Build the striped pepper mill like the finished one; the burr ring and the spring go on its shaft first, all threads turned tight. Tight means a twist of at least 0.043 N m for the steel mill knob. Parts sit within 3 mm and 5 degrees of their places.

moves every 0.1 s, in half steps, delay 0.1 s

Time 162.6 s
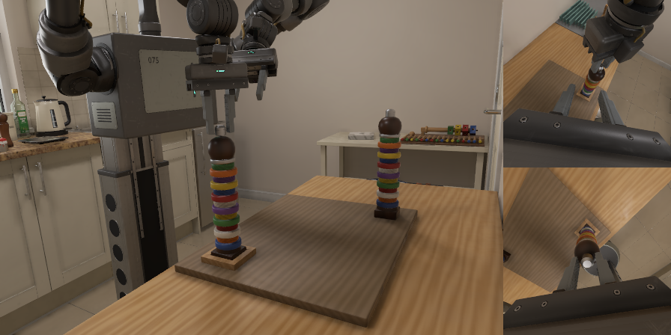C512 R484521432500600500414500450030e428427415 L498505454483570430403500523044e547436549

R500498500500368500500
R500500500500368500500
R500500500500368500500
R498500501500368500500e499506494
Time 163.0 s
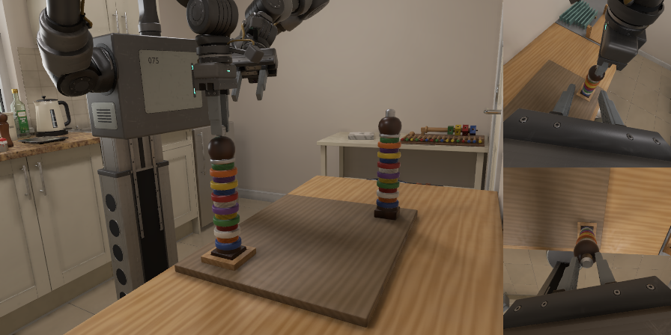C512 R484521432500600500485500401030e428426417 L498505454483570430403500523044e547436549

R500498500500368500500
R500500500500368500500
R500500500500368500500e500504496
R498500501500368500500
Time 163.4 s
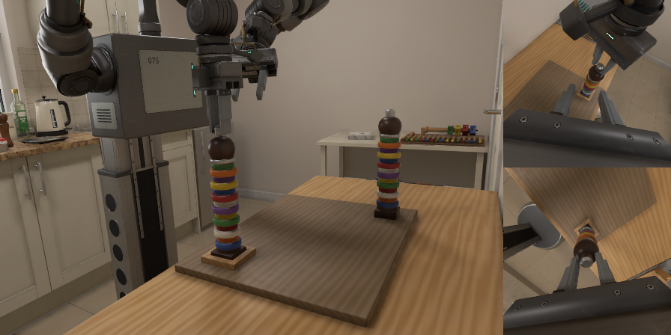C512 R484521432500600500567500426030e428426417 L498505454484570430403500523044e547436549

R500500500501368502500
R500500500501366502500
R500500500500368500500
R500500500500384500469e498484513
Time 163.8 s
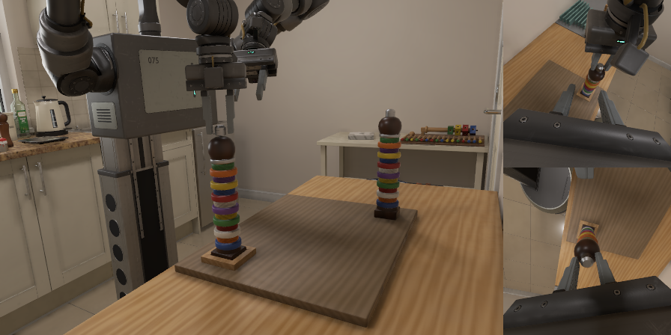C512 R484521432499600500600501506030e428426417 L498505454484570430403500523044e547436549

R500498500500468500500
R500498500500560500500
R500500500500618500500
R500500500500630500500e499514487
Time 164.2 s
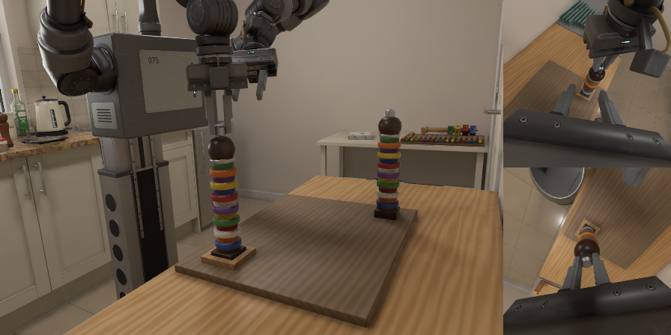C512 R484521432500600500599500513020e428425418 L498505454483570430403500523044e547436549

R500498500500632500500
R498500501499632498500
R501500502499632498500e498514489
R500500500499632498500
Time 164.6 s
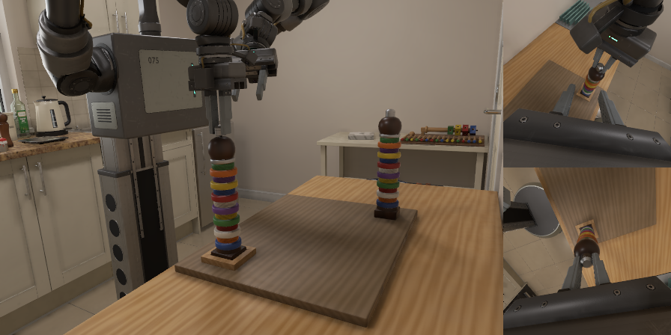C512 R484521432500600500572500431020e428428415 L498505454483570430403500523044e547436549

R500500500500632500500
R500500500500632500500
R500500500500632500500e502510492
R500500500500632500500
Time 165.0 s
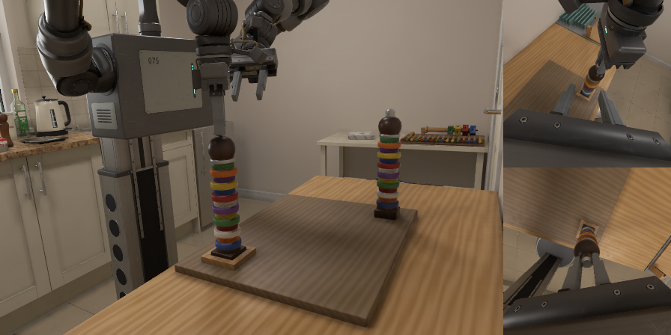C512 R484521432500600500491500400020e428431413 L498505454483570430403500523044e547436549

R500500500500632500500
R500500500498632501500
R500500500498630501500e503510493
R500500500500632500500
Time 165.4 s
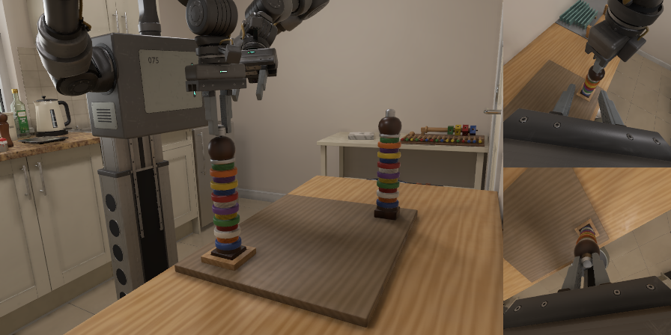C512 R484521432500600500417500444020e428434411 L498505454484570430403500523044e547436549

R500500500500632500500e499492506
R500500500500632500500
R500500500500632500500e501498502
R498500501500632500500
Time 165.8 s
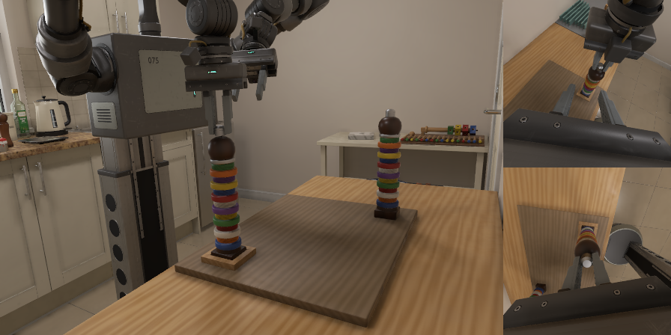C512 R484521432500600500405500530020e428434411 L498505455483570430403500523044e547436549

R500500500500630500500e500494504
R500500500500630500500e500492507
R500500500500630500500
R498500501500632500500
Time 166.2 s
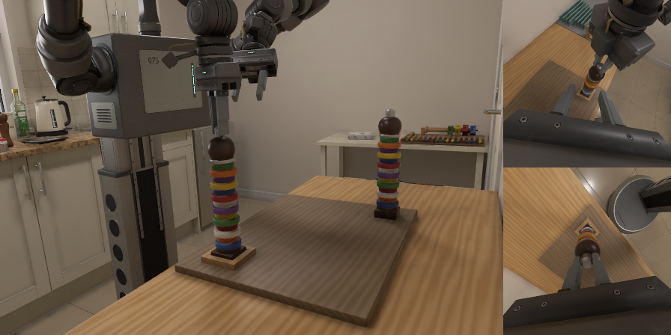C512 R484521432500600500462500593020e428434411 L498505454483570430403500523044e547436549

R500500500500634500500e500510493
R499500498500624500510e499490506
R500500500500582500500
R498500501500536500500
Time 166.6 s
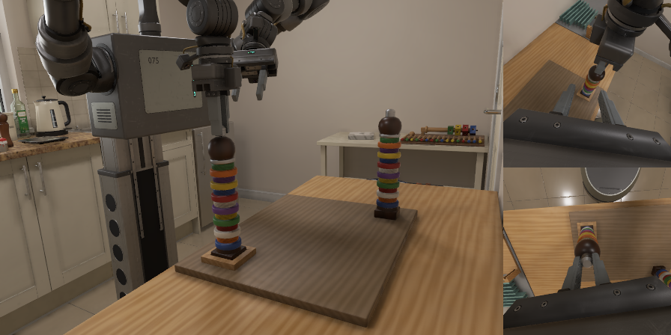C512 R484521432500600500545500589020e429435410 L498505454483570430403500523044e547436549

hold
hold
hold
hold
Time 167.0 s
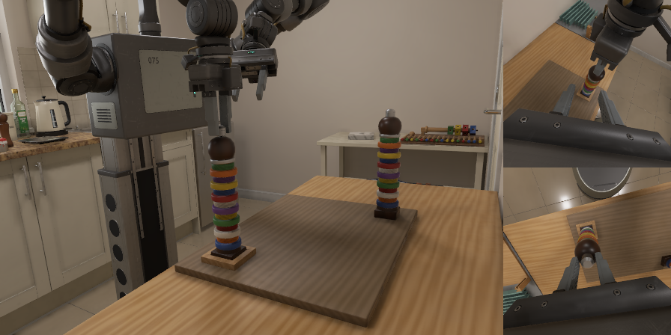C512 R484521432500600500552500585030e428434410 L498505454483570430403500523044e547436549

hold
R501498502500450500500
R500498500500400500500e499484510
R500498500500372500500
R500500500500370500500
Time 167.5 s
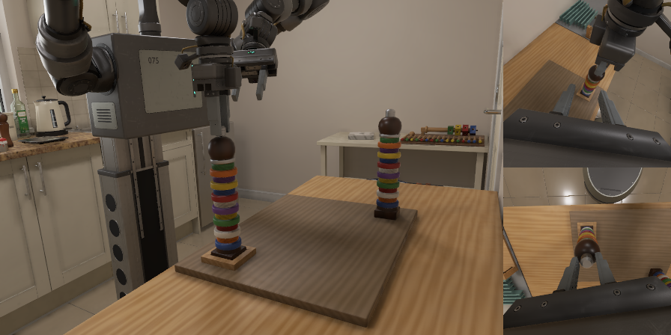C512 R484521432500600500523500597030e428433411 L498505454483570430403500523044e547436549

R500500500500370500500e499486510
R500500500500368500500
R500500500500368500500
R500500500500368500500e498484513
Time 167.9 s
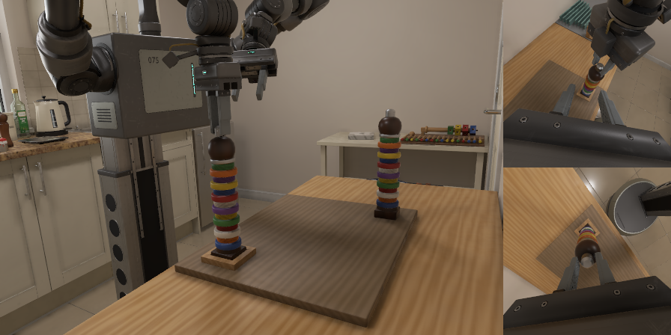C512 R484521432500600500439500579030e428430413 L498505454483570430403500523044e547436549

R500498500500368500500
R498498501500368500500
R499498503500368500500e499484514
R500500500500368500500e500492507
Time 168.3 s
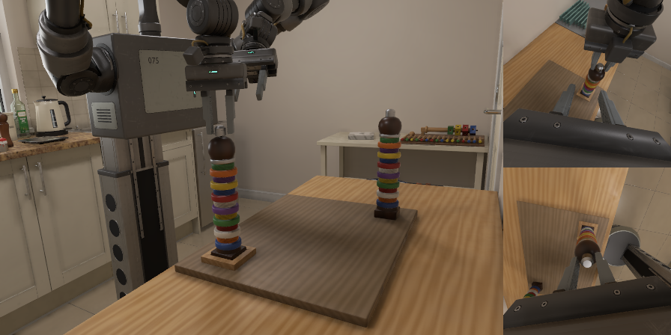C512 R484521432500600500400500503030e428428415 L498505454483570430403500523044e547436549

R500500500500368500500
R500500500500368500500
R500500500500368500500
R500500500500368500500e499506491
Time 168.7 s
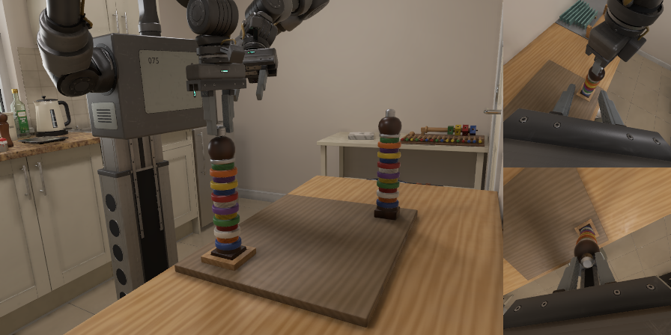C512 R484521432499600500435500424030e428426417 L498505454483570430403500523044e547436549

R500500500502368499500
R500500500502368499500
R500500500500370500500e498500501
R500500500500368500500
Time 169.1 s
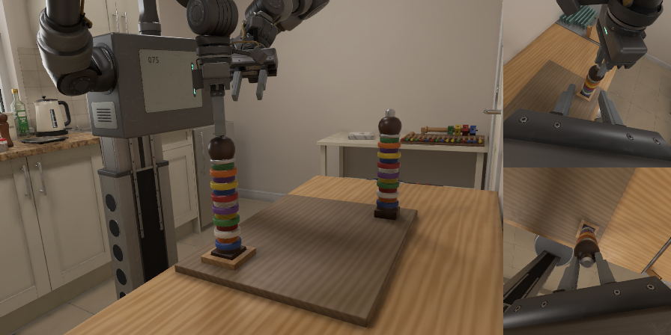C512 R484521432500600500519500402030e428426416 L498505454484570430403500523044e547436549

R500500500500368500500
R500498500500366500500
R498498501500368500500e500504496
R500500500500370500500
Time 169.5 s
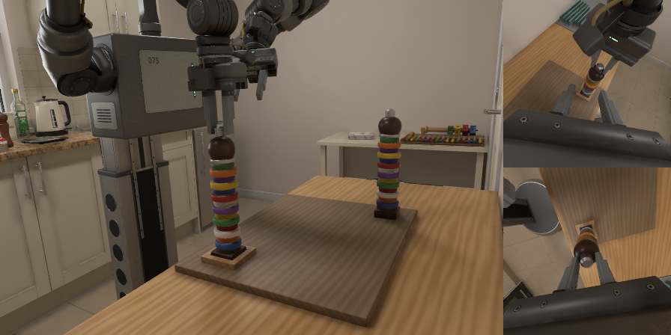C512 R484521432500600500589500453030e428426417 L498505454483570430403500523044e547436549

R500502500500368500500
R500500500500384500470
R500498500500466500500
R501498502500560500500
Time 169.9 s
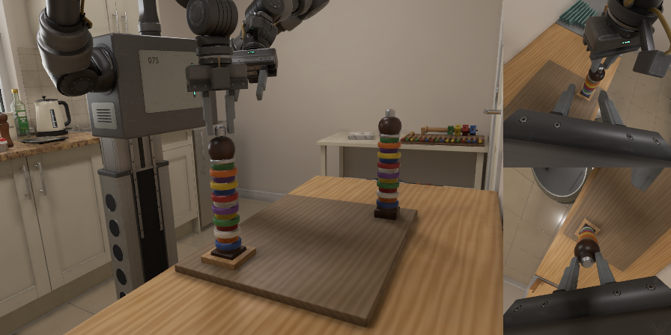C512 R484521432500600500593500537030e428426417 L498505454484570430403500523044e547436549

R500500500500618500500e501512490
R500500500500630500500
R500500500500632500500
R500500500500632500500e500514488
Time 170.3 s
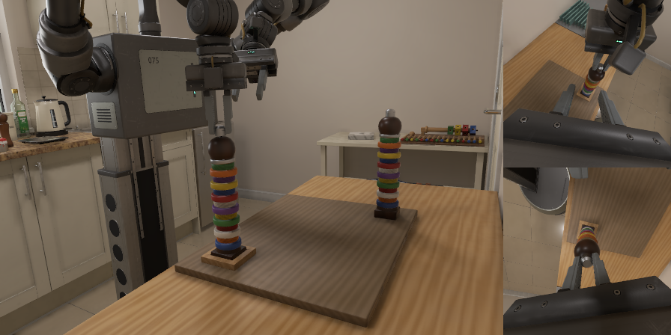C512 R484521432500600500598500481021e428427416 L498505454484570430403500523044e547436549

R500500500500632500500
R500500500500632500500
R500500500500630500500
R500500500500630500500e500512493
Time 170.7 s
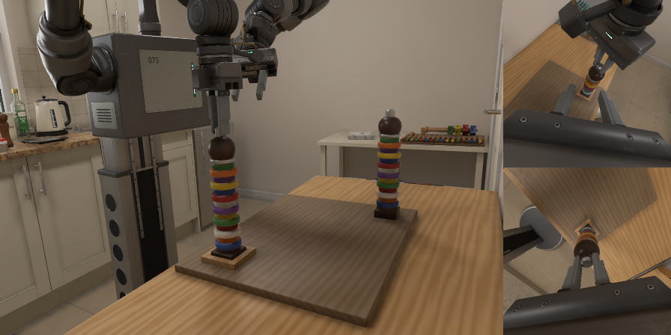C512 R484521432500600500546501411021e428431413 L498505454484570430403500523044e547436549

R500500500498632501500
R500500500498634501500
R500500500500632500500
R500500500500632500500e500510493
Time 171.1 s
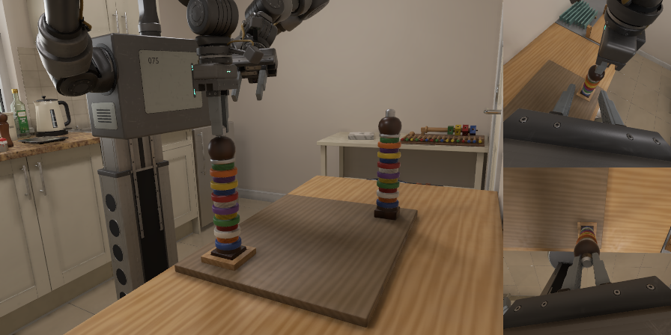C512 R484521432500600500460500408021e428433411 L498505455483570430403500523044e547436549

R500500500498632501500e501498502
R498500501498632501500e501490506
R498500501498632501500
R500500500500632500500e501504497
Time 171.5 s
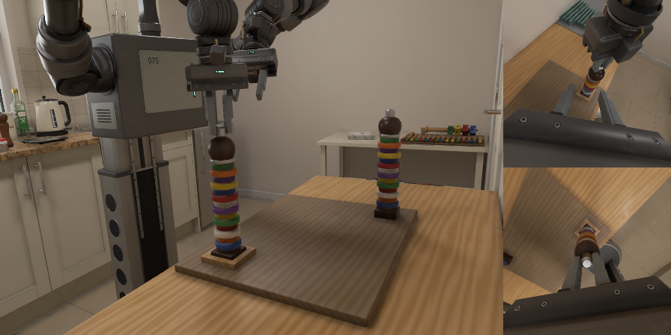C512 R484521432500600500403500474021e428434411 L498505454484570430403500523044e547436549

R500500500500630500500e500502500
R500500500500630500500e501492506
R500500500500632500500
R500500500500634500500e502506496
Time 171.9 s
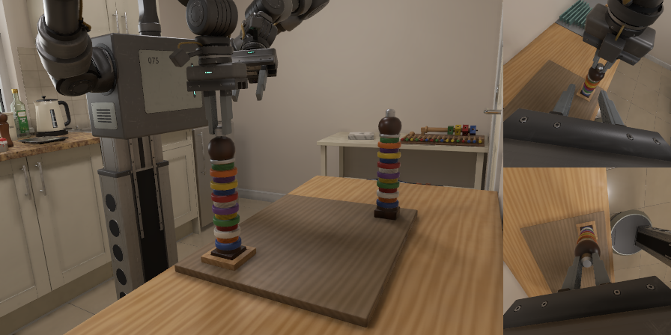C512 R484521432500600500419500558021e428434410 L498505454483570430403500523044e547436549

R500500500500630500500e500502500
R500500500500632500500e500492507
R500500500500632500500
R500500500500624500510e502506496
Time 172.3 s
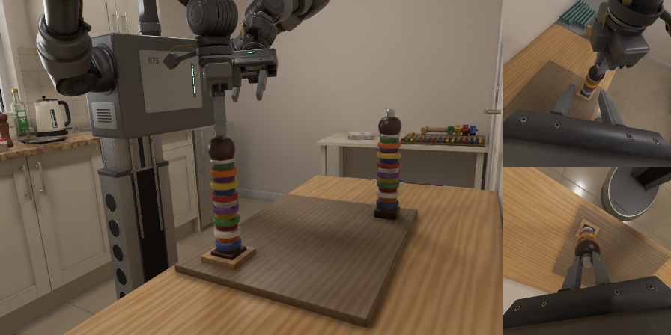C512 R484521432500600500494500600021e428434411 L498505454483570430403500523044e547436549

R500500500500584500500
hold
hold
hold
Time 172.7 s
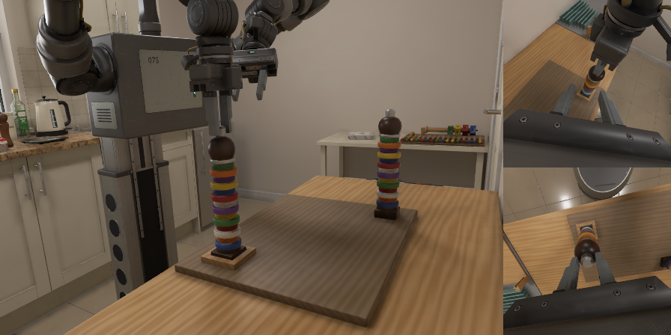C512 R484521432500600500551500586031e429435410 L498505454484570430403500523044e547436549

hold
R500500500500450500500
R500500500500402500500e497488507
R498500501500372500500
R498498501500368500500
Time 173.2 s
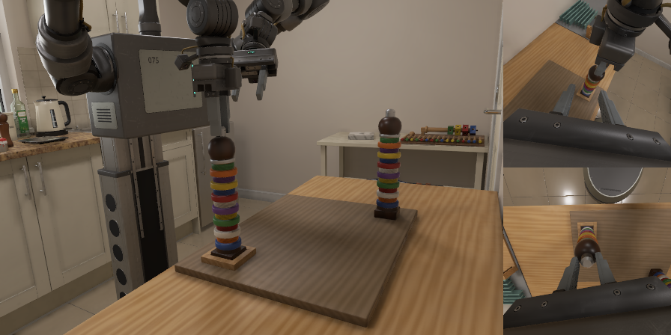C512 R484521432500600500523500597031e429434410 L498505454483570430403500523044e547436549

R498500501500368500500e499486510
R500500500500368500500
R500500500500368500500e499482514
R500500500500370500500
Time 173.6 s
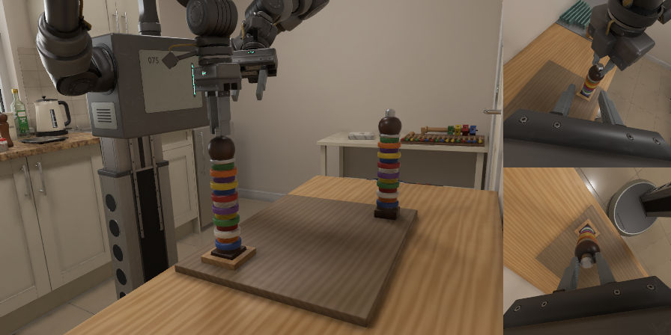C512 R484521432500600500438500579031e428431412 L498505454483570430403500523044e547436549

R500500500500370500500
R500500500500370500500e500484512
R500500500500370500500
R500498500500368500500
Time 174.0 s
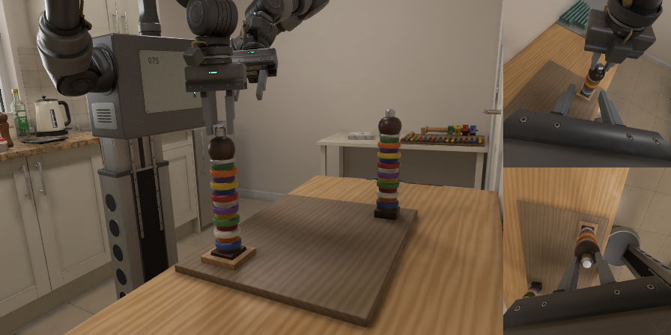C512 R484521432500600500400500502031e428429414 L498505454484570430403500523044e547436549

R501498502500368500500e498484513
R500500500500370500500e499496503
R498500501500368500500
R500500500500368500500
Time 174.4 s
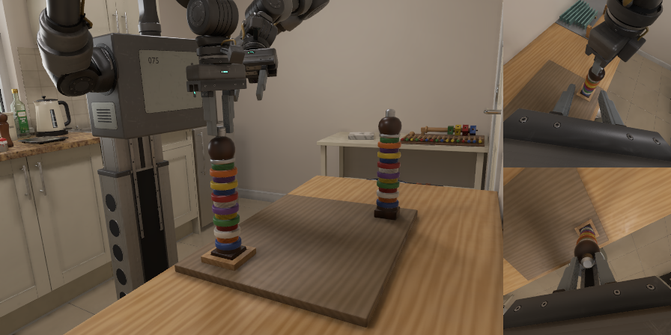C512 R484521432500600500435500424031e428426416 L498505454483570430403500523044e547436549

R500500500500368500500e498498501
R500500500500370500500e499506494
R500500500500368500500
R500500500500368500500
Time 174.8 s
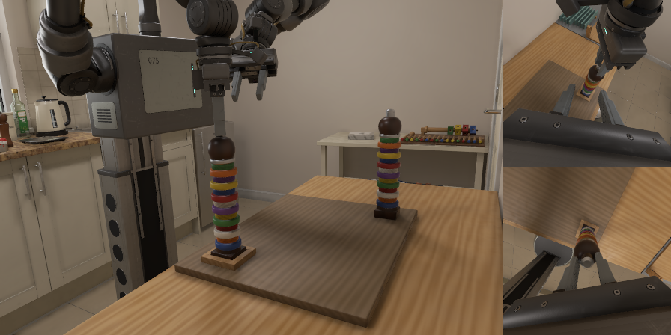C512 R484521432500600500519500402031e428427416 L498505454483570430403500523044e547436549

R500500500500368500500e499500498
R498498501500368500500
R500500500500370500500
R500500500500368500500
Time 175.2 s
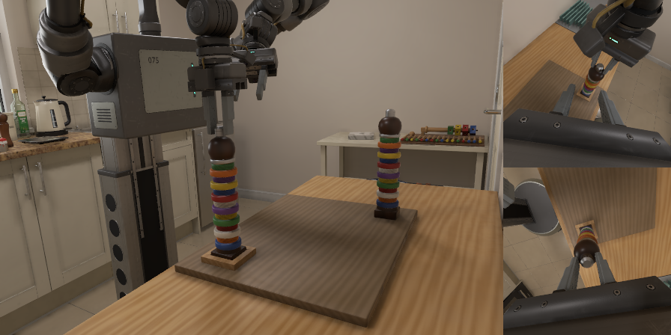C512 R484521432500600500588500453031e428427416 L498505454484569430403500523044e547436549

R500500500501368502500
R501498502501386502469
R500500500500466500500e500494507
R500500500500560500500
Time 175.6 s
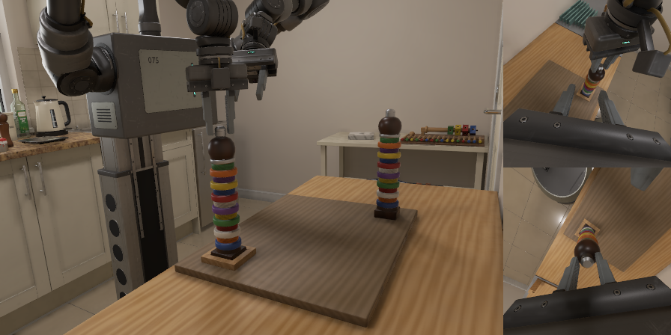C512 R484521432499600500593500536031e428425418 L498505454483570430403500523044e547436549

R500500500500618500500
R500500500500630500500
R500500500500630500500e499512487
R500500500500632500500
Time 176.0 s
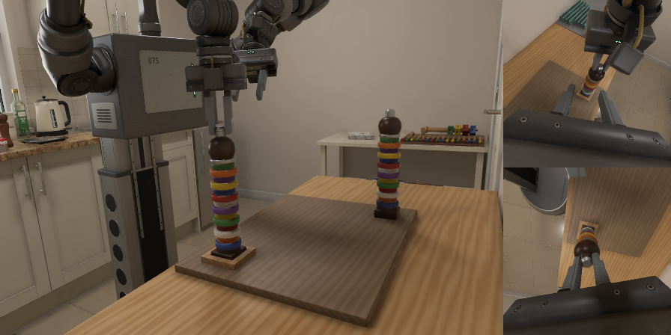C512 R484521432500600500598500480021e428427416 L498505454483570430403500523044e547436549

R500500500500632500500
R498500501500634500500
R500500500500632500500e500512493
R500500500500630500500 L500500500
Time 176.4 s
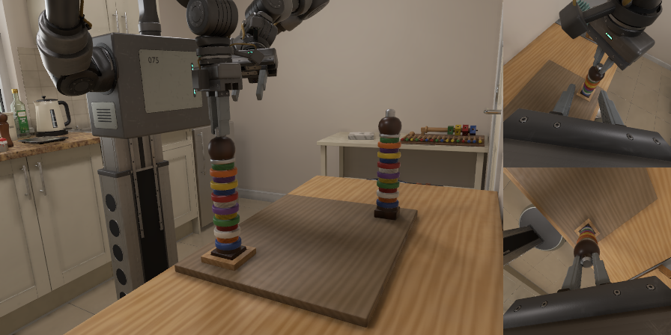C512 R484521432500600500545500411021e428430413 L498505454484570430403500523044e547436549

R500500500498632501500
R500500500498630501500
R500500500500632500500e502512492
R500500500500634500500
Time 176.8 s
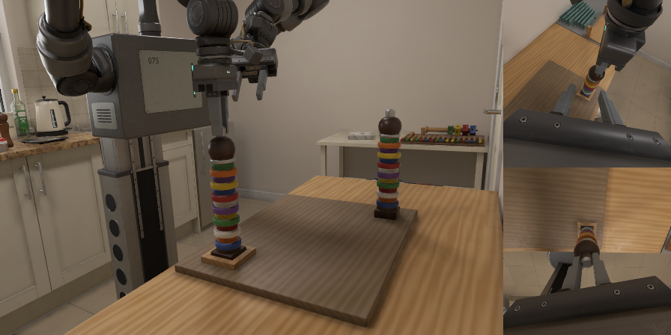C512 R484521432500600500460500408021e428432412 L498505455483570430403500523044e547436549

R498500501500634500500
R498500501500634500500
R500500500500634500500e499496503
R500500500500634500500e501488509
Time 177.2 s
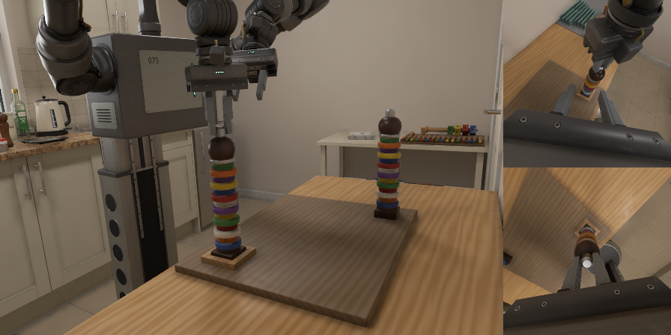C512 R484521432500600500404500473021e428435410 L498505454484570430403500523044e547436549

R500500500498634501500
R500500500500634500500
R500500500500634500500e500498500
R499500498500634500500e499490506
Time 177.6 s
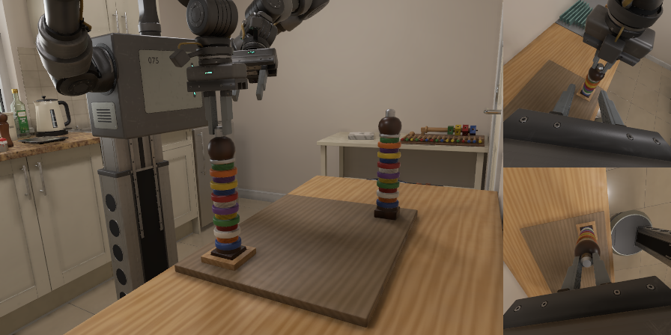C512 R484521432500600500419500558021e429435410 L498505455483569430403500523044e547436549

R500500500500634500500
R500498500500632500500e499510494
R500498500500632500500
R500500500500626500500e499502498
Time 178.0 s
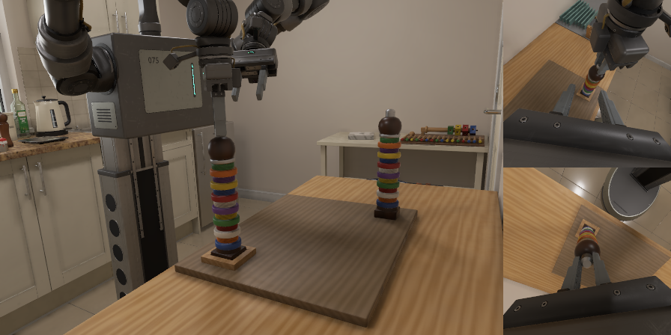C512 R484521432500600500494500600021e429435410 L498505455483570430403500523044e547436549

R500500500500584500500
R500500500500538500500
hold
R500500500
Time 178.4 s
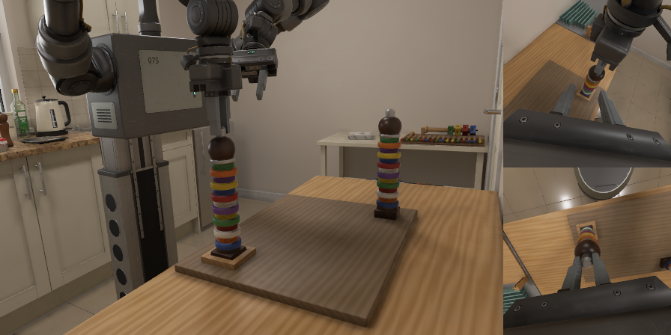C512 R484521432500600500550500586021e429436410 L498505455484570430403500523044e547436549

hold
R500500500500502500510
hold
hold
hold
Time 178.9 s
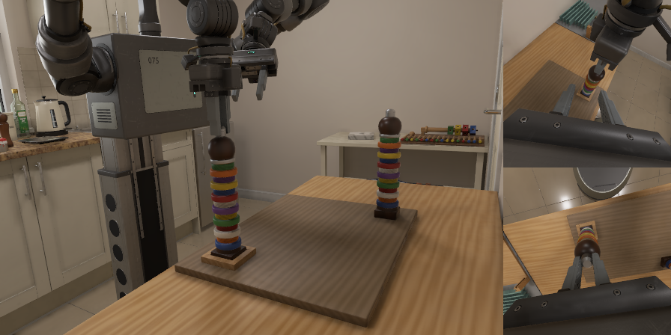C512 R484521432500600500551500586027e429436410 L498505454483570430403500523044e547436549

hold
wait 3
R494472490500500500520
R486448473e465458512
R471444445e444450509
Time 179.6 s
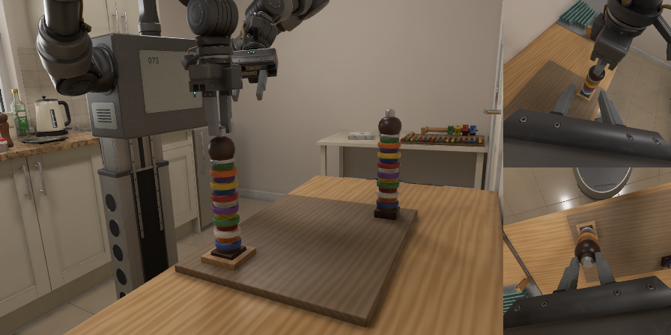C512 R484520431499600500552500586030e428435410 L498505454483570430403500523044e547436549

R455464420e435470493
R449480402e432494478
R450492399e439506477
R455498408e448508480
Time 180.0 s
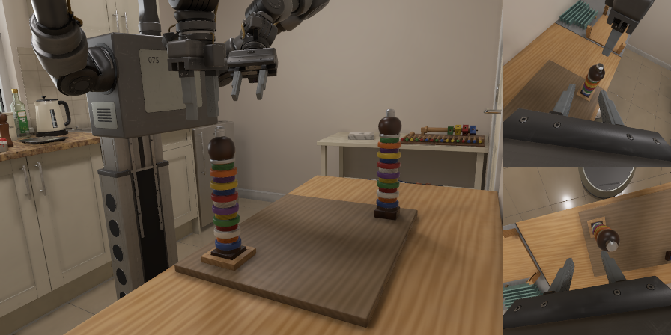C512 R477511418500600500552500586050e416429409 L498505455484569430403500523044e547436549

R463498429
R478496460
hold
R499500498
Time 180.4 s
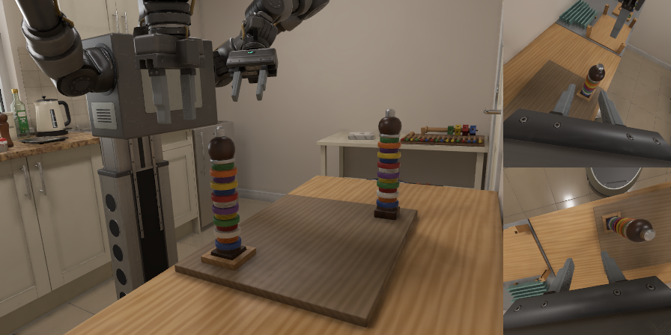C512 R469511403500600501552500586050e408430406 L498505454483570430403500523044e547436549

hold
hold
hold
hold
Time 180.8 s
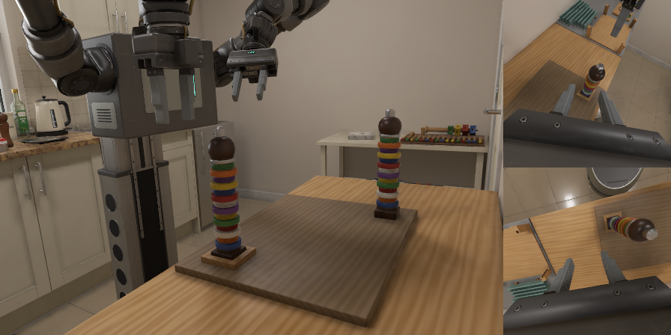C512 R469511402500600500552500586050e408430406 L498505454483570430403500523044e547436549

hold
hold
hold
hold
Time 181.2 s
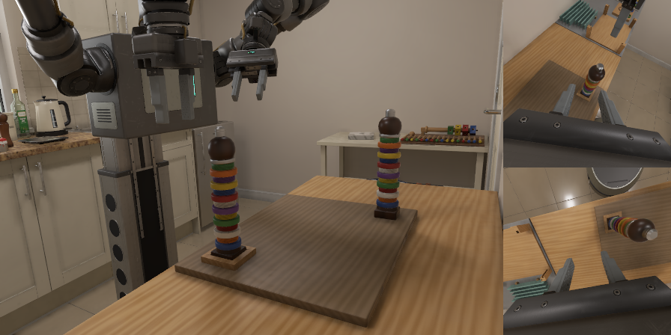C512 R469511403500600500552500586050e408430406 L498505454484570430403500523044e547436549

hold
hold
hold
hold
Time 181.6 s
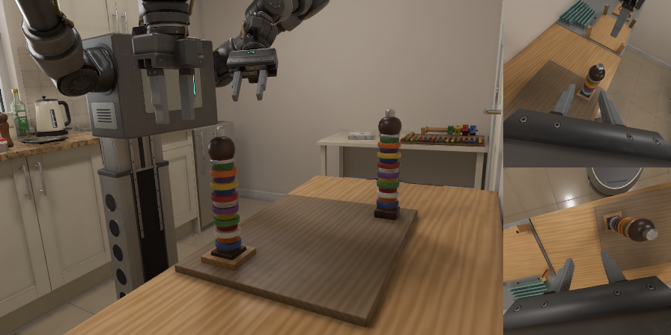C512 R469511403500600500552500586050e408430406 L498505454483570430403500523044e547436549

done
